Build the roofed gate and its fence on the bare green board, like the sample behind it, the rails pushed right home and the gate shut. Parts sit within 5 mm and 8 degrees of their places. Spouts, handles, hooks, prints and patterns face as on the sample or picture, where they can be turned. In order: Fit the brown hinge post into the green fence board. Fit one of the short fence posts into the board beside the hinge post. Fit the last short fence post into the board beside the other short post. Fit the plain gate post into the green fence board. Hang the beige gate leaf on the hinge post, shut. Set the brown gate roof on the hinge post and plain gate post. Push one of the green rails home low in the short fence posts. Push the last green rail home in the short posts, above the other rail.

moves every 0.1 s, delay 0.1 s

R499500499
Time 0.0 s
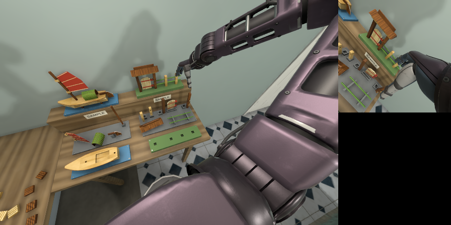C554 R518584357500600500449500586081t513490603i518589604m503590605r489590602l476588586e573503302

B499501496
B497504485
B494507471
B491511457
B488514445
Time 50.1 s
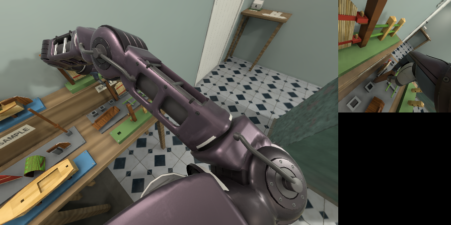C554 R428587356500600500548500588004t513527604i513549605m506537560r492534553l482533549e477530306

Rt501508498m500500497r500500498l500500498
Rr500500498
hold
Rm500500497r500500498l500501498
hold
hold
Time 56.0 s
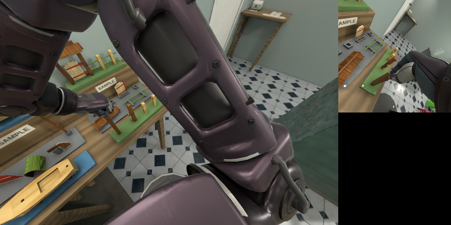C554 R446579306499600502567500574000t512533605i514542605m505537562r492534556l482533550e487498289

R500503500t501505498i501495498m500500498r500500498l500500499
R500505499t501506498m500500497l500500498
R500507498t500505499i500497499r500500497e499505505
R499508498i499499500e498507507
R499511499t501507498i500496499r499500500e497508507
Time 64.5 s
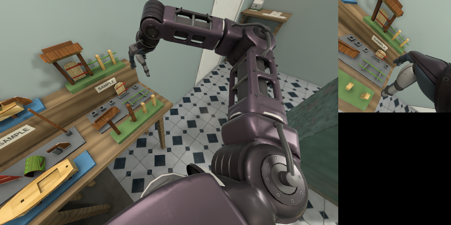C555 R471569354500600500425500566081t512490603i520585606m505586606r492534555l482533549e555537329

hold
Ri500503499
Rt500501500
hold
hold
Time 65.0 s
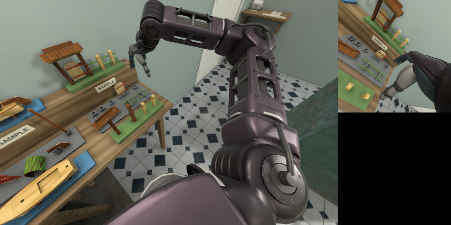C555 R471569354500600500425500566081t512490603i520589604m505590605r492533556l483532550e555537329

hold
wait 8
R498494499t500517502i500490501m500489500
R496487500501500500500t500518502i500488501m500488500
R492474501502499500500t500516501i500488500m500489500e493483498
R489462503503499501500t500511500i500489500m500489500e489470495
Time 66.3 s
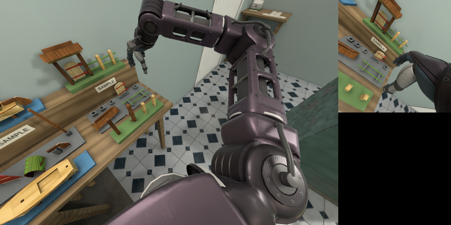C555 R470564355500600501425499566059t512506605i520577605m505578606r492533556l483532550e553534329

R486452503504499501500t500510500i500488500m500488500e486463492
R485448504504498501500t500510500i500488500m500488500e484463490
R484448504504498501500t500510500i500488500m500488500e482468490
R483450505504498502500t500509500i500488500m500487500e479469489
R477458507504498502500t501502499i500498499m500498499e474475491
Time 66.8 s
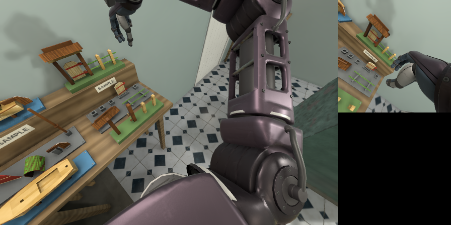C555 R462537358497600507423493563026t512521605i520558606m505559606r492533556l483532550e544515324

R471469509505498501500t501510498i499495499m500495498r500500498l500500499
R464486512505498501500t500502499i500498499m500497499r500500499
R461502514504498502500t501509498i499493499m500493499r500501498
R468521512504498502500t501513496i499492498m500492498r500500498l500500498
R478536507505498502500t500498501i500500501m500499501r500500501l500500501
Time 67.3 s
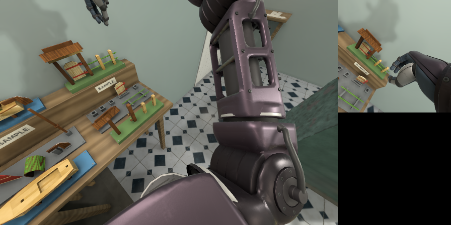C554 R445533365495599514421487559007t514531602i519551604m505552604r492534554l482533549e527514324

R486546504505498502500t500500501i500501501m500500501r500500501l500500501
R489551502504498502500t499491503i501504502m500503502r500500502
R490553502504498502500
R490553502504498502500
R491553502504498502500e499523508
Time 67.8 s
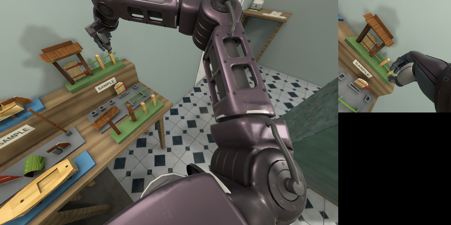C555 R439560367491597522419480555015t513525605i520554606m505553605r492534555l482533550e527526329

R491553502504498502500
R491552501504498502500
R490552501504498501500
R491549502503498501500
R493542501503498501500e492526503
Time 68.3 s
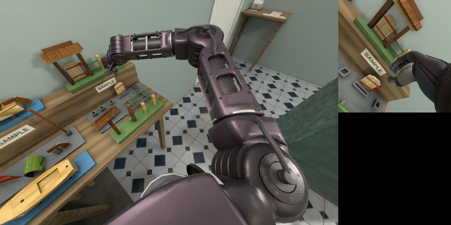C555 R434587369488595527418475551016t512525605i520554606m505553605r492534556l482533550e524541332

R496529500502499501500e496516501
R498517499
R499507499
R500502499
hold
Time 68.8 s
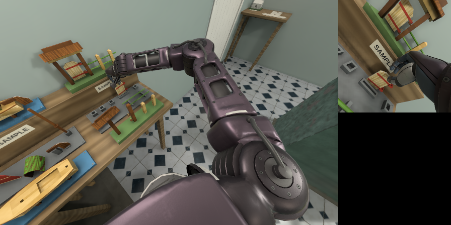C555 R433596369486595529417473549016t512525605i520554606m505553605r492534556l482533550e523546333

R500499499
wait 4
R499499498
hold
hold
hold
R500502499
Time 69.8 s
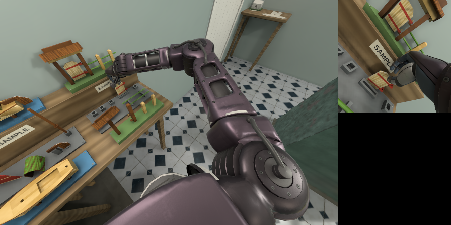C555 R433596369486595529417473550016t512525605i520554606m505553605r492534556l482533550e523546333

R500505499
R500510498
R499514498
R499517499m500501500
R499519500
